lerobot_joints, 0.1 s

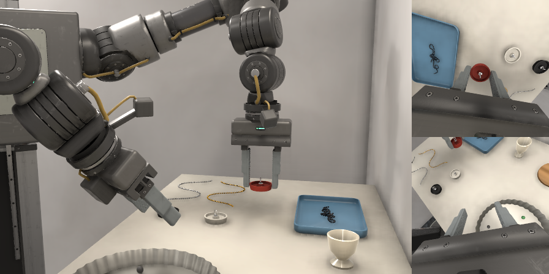R joints 89 1 -93 79 -47 14 -107, 513 172 90, -12 66 -74, 98 17 0, 64. L joints -46 124 31 120 -61 11 102, 420 435 72, 0 -1 -100, -68 -73 0, 44. Torso joints 637. Camera 1077 -75 298, -85 50 -17, 51 86 -1
{"right_j1.pos": 89.2, "right_j2.pos": 0.8, "right_j3.pos": -92.6, "right_j4.pos": 78.9, "right_j5.pos": -47.5, "right_j6.pos": 14.3, "right_j7.pos": -106.8, "right_grip.pos": 58, "left_j1.pos": -45.6, "left_j2.pos": 123.9, "left_j3.pos": 31.0, "left_j4.pos": 120.3, "left_j5.pos": -61.4, "left_j6.pos": 10.5, "left_j7.pos": 101.7, "left_grip.pos": 40, "t1.pos": 636.8}

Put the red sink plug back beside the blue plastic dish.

{"right_j1.pos": 89.2, "right_j2.pos": 0.8, "right_j3.pos": -92.6, "right_j4.pos": 78.8, "right_j5.pos": -47.5, "right_j6.pos": 14.3, "right_j7.pos": -106.8, "right_grip.pos": 58, "left_j1.pos": -38.6, "left_j2.pos": 116.2, "left_j3.pos": 25.6, "left_j4.pos": 119.9, "left_j5.pos": -66.1, "left_j6.pos": 9.5, "left_j7.pos": 93.4, "left_grip.pos": 36, "t1.pos": 636.8}
